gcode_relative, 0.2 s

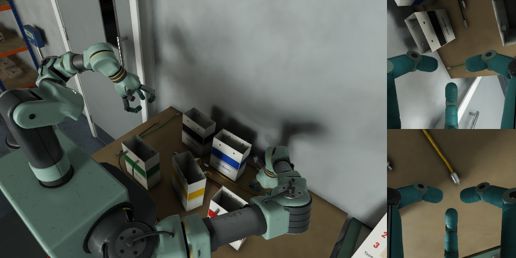R 616 -300 934, 11 0 -99, 58 -81 6, 26, tips 0 -21 133, 18 11 133, -18 10 133. L 441 201 1218, 45 -25 -86, -89 -6 -45, 40, tips 0 28 132, 24 -14 133, -24 -14 133. Base. Camera -44 -408 1801, 59 44 -68, 64 -76 6

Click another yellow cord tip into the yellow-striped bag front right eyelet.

T1 G91 G1 X1.9 Y-0.1 Z-7.0 A0.2 B-0.2 C-0.4 S26.4
T2 G91 G1 X0.0 Y0.0 Z0.0 A0.0 B0.0 C0.0 S39.8
